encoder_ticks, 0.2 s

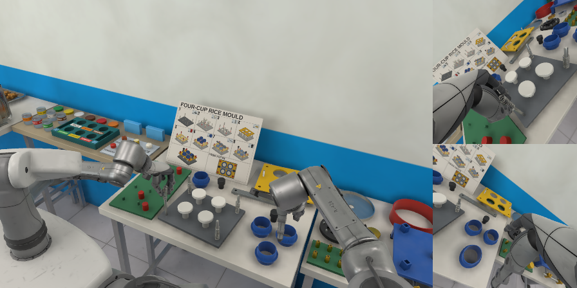R joints 78 88 -69 110 -103 62 -133, 591 -330 190, 0 0 -100, 100 0 0, 104, tips 9 -10 133, 26 112 135, 7 113 135, -11 43 83. L joints 53 49 -49 135 44 -94 67, 566 118 129, 0 0 -100, -97 26 0, 5, tips 17 -40 133, 25 -65 136, 6 -56 134, -11 -47 60. Torso joints 665. Base. Camera -129 -496 893, 74 43 -52, 51 -86 3
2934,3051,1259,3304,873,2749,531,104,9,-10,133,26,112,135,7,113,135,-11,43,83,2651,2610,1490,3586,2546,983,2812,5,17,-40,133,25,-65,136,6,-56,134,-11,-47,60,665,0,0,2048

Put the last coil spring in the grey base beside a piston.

2934,3051,1259,3304,873,2749,531,104,9,-10,133,26,112,135,7,113,135,-10,43,73,2651,2610,1490,3586,2547,983,2812,0,15,-58,126,22,-48,129,6,-55,133,-11,-47,60,665,0,0,2048
